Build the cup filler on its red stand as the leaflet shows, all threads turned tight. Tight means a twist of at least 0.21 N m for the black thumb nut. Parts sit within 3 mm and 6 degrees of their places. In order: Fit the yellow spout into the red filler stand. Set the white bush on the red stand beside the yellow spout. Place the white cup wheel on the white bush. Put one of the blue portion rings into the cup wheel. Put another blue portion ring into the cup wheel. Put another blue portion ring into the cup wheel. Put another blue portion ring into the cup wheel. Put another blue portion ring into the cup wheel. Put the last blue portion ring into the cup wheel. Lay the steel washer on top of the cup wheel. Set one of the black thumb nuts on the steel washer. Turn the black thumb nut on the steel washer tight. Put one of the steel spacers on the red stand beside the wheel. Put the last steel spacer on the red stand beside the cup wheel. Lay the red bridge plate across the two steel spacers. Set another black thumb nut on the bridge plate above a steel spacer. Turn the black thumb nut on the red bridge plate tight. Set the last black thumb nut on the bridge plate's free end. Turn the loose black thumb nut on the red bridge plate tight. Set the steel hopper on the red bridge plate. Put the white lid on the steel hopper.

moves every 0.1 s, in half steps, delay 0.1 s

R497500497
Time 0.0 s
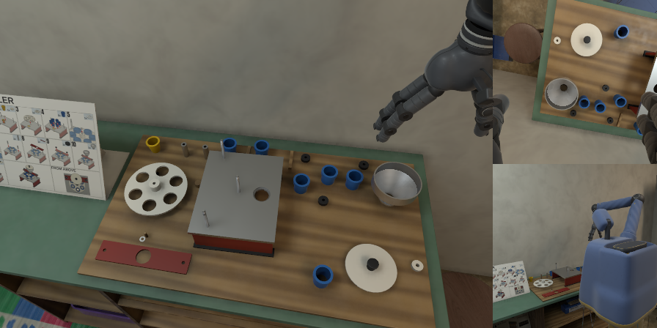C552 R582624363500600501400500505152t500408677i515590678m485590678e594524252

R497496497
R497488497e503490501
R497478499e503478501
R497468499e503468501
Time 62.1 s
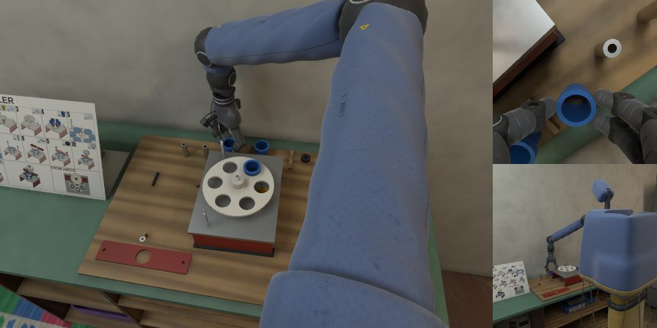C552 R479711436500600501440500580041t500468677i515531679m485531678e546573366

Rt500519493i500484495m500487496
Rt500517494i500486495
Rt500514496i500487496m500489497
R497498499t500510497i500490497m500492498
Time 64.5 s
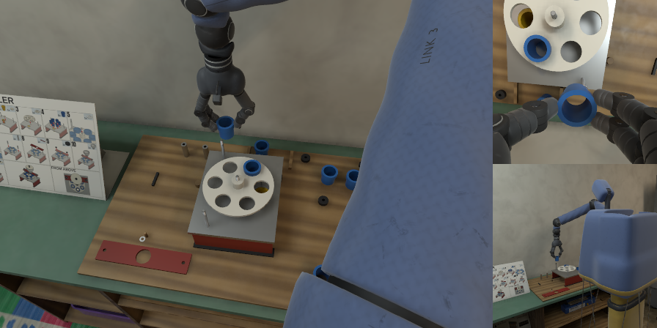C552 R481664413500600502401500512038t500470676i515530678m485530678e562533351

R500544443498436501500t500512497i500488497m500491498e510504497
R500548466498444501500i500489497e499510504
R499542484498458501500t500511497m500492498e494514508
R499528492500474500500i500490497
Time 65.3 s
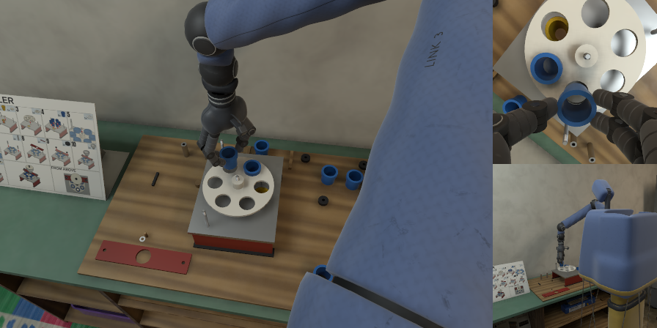C552 R482675397500600501414500449038t500469676i515530678m485530678e564534350

R497502499
R497508499t500508498m500495499
R497512499t500510497i500492498m500494499
R497512499i500491498
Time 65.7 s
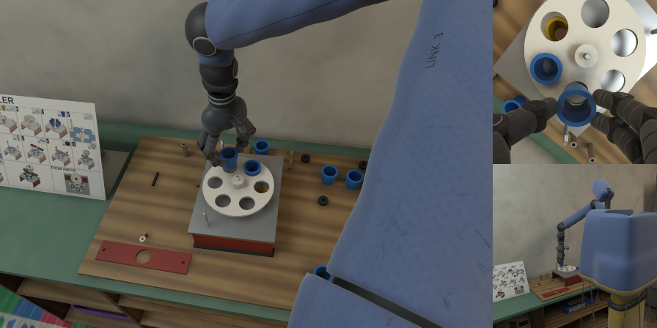C552 R482676397500600501414500450039t500469676i515530678m485530677e564535351

R496512499
R497514497
R497516497
R497518499
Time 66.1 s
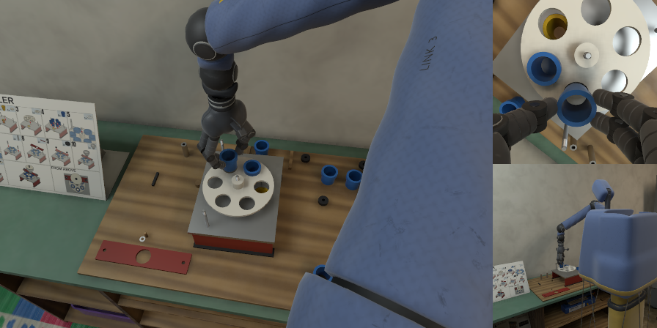C552 R482679397500600501414500450038t500469676i515530678m485530678e563536352

R497518499
R499518498
R499520496
R497520497
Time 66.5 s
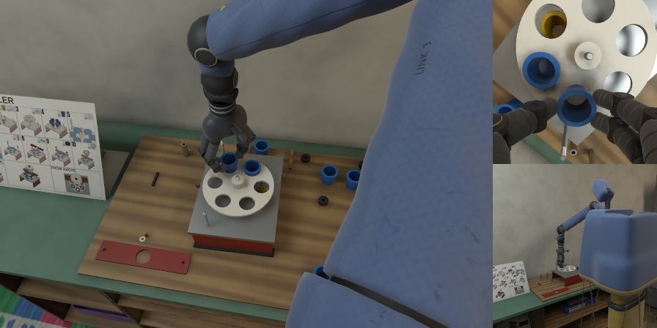C552 R482683397500600501414500450038t500469676i515530678m485530678e563539353

R497516499e506524504
hold
hold
hold
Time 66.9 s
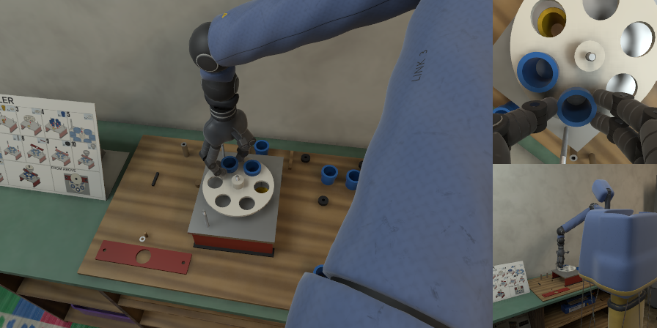C552 R482686397500600500414500450038t500469676i515530678m485530678e564543353

R497500497
Rt500505499i500496499m500497499
Rt500499500i500499500m500499500
R499498498t500498500i500501500m500502500
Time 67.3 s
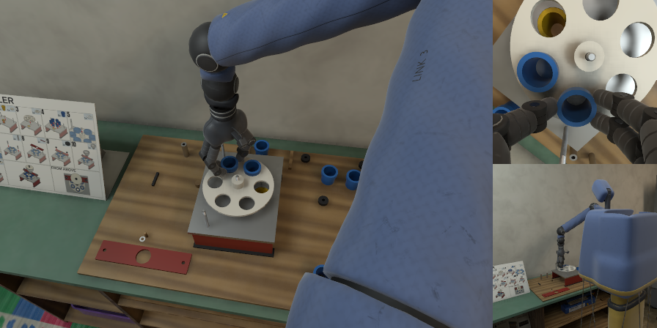C552 R482686397500600501414500450039t500469676i515530678m485530678e564543353

R499496498t500497500i500503500m500503500
R497488499t500498500i500504500m500504500
R498476501
R509470514500498500500t500499500
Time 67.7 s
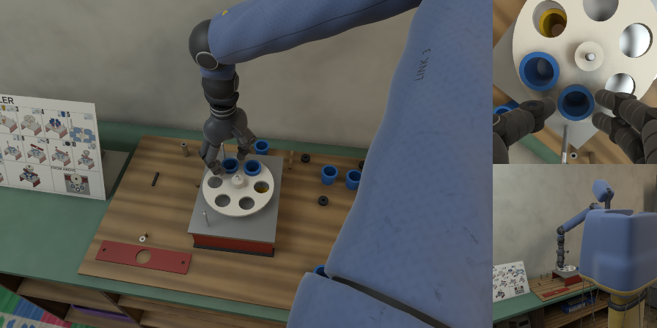C552 R482684397500600501414500450045t500466677i515533678m485533678e564542353

R522472535t500499500
R535482556
R546496575502498499500t500499500e515530501
R551510584e513542506
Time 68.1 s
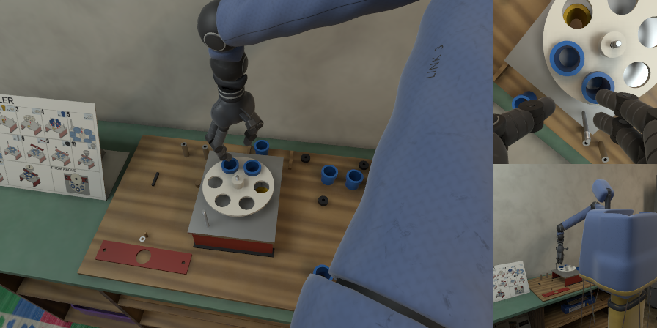C552 R488679407500600501414500449047t500465677i515534678m485534678e566540351

R555522585e499536511
R552532582e488530514
R545548572502498499500e491554518
R534560558e497572518
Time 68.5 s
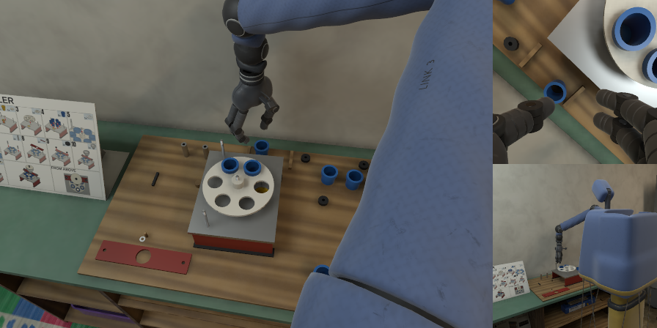C552 R498683423500600500414500448048t500464677i515535678m485534678e567547353

R523570537502498499500e493566517
R513564519e490550514
R504550505
R497530499
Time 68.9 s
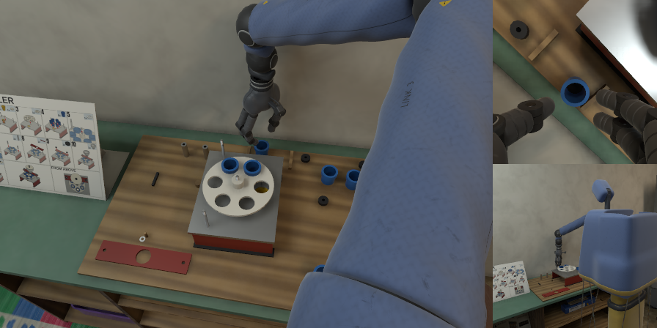C552 R505698433500600500415500447048t500464677i515535678m485534678e566560356

R497512499
hold
hold
hold
R497514497
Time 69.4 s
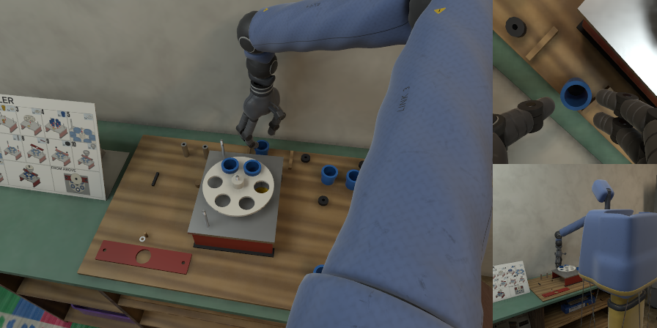C552 R505701433500600501415500447048t500464677i515535678m485534678e565563357

R497530497
R499540496
R499540498
R497532499
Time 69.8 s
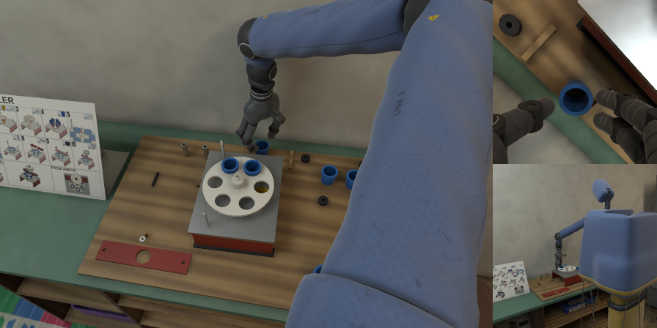C552 R505706433500600501415500447048t500464677i515535678m485534678e565566358

R497522497
R499510496
hold
hold
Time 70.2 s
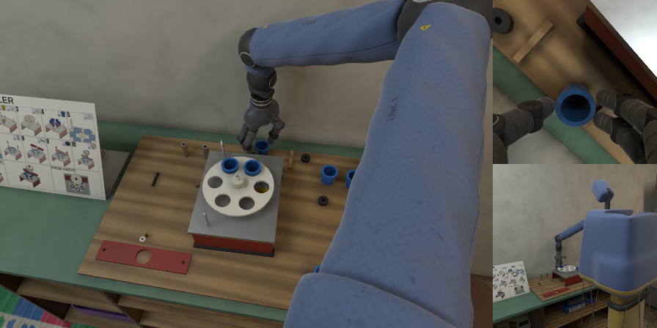C552 R505711433500600501415500447048t500464677i515535678m485534678e564570358

hold
R497500499
Rt500504500i500495500m500496500
Rt500505500i500494500
Rt500505500m500496500
Rt500503499i500497499
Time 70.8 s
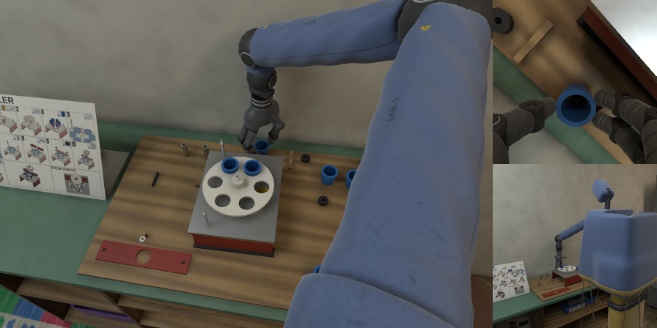C552 R505711433500600501415500447042t500467677i515531678m485532678e564570358

Rt500512496i500490497m500492498
Rt500520493i500484495m500486496
Rm500486496
Ri500484495m500486496
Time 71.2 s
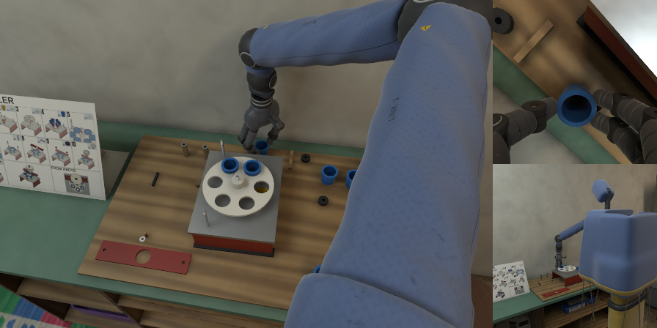C552 R505711433500600501415500447038t500470676i515530678m485530678e564570358

Rt500515496i500486496m500488497
R497496499t500511497i500489497m500491498
R497492499m500492498
R499486498t500511497i500490497
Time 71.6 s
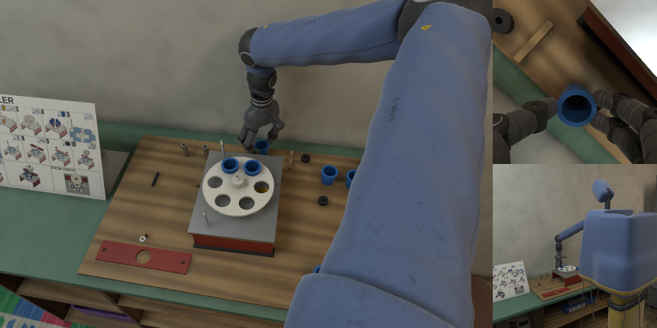C552 R505711433500600501415500447037t500470676i515530678m485529677e564570358

R499482498
R497478499e492484502
R497476497
R497464497
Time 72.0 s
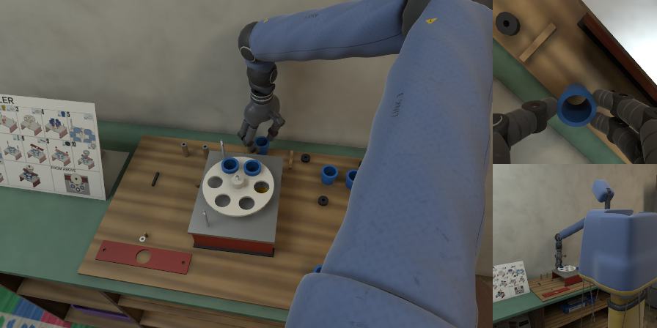C552 R505706433500600501415500447038t500469676i515530678m485529677e565567358

R496452495500498500500
R491436490499492498500
R487426479499484498500t500510497i500491498
R474420466500472500500t500511497i500490498e504438486
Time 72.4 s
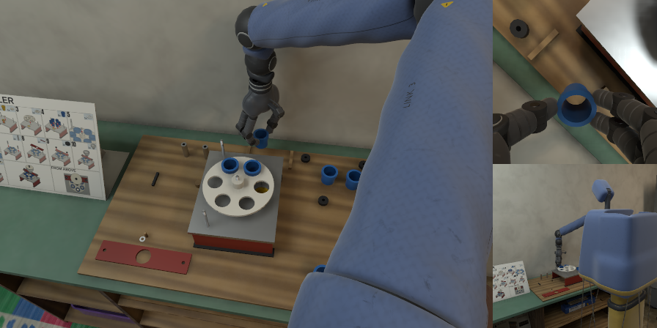C552 R504695431500600501418501443038t500469676i515530678m485529677e566560356

R465422452498466501500t500513496i500489497m500490497e501434485
R459432440497464499500t500515496i500487497m500489497
R452442431497462499500
R448456424498460501500
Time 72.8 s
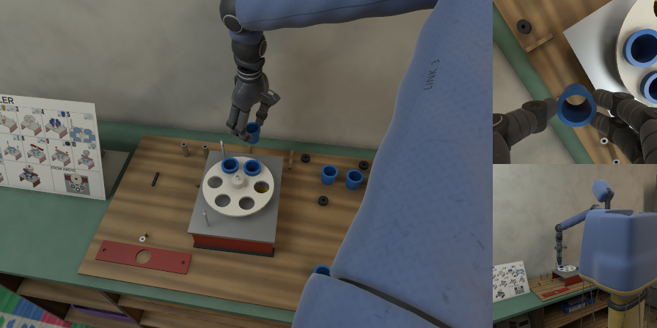C552 R496679421501600501435501424037t500470676i515530678m485529677e568547353

R445466421498462501500
R444472419498462501500e490466495
R442476418498462501500e484466497
R440482421500462500500t500513496i500488497m500490498e483474499
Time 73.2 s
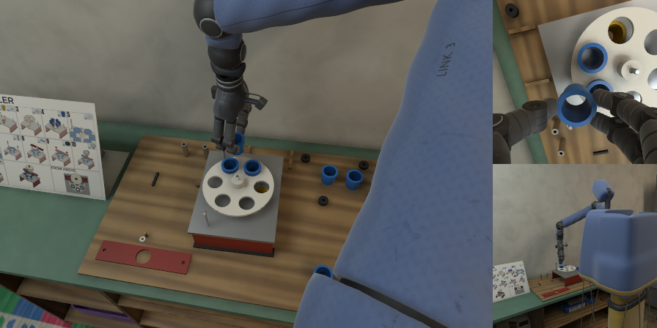C552 R485671404500600501459501409037t500470676i515530678m485529677e567538350

R442492420498462501500e480484504
R452504431498462501500t500511497i500490497m500492498
R460518444498464501500t500512497i500489497m500491498
R476528464498470501500t500510497i500491497m500492498
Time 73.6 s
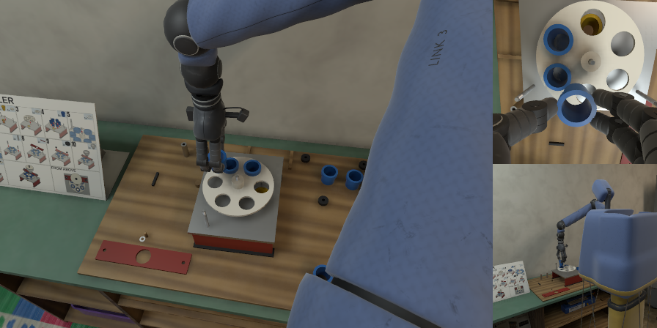C552 R475670390500600502483502401038t500470676i515530678m485529678e563534351

R486530482498478501500t500508498i500492498m500494498
R493520492500488500500
hold
Rt500509497
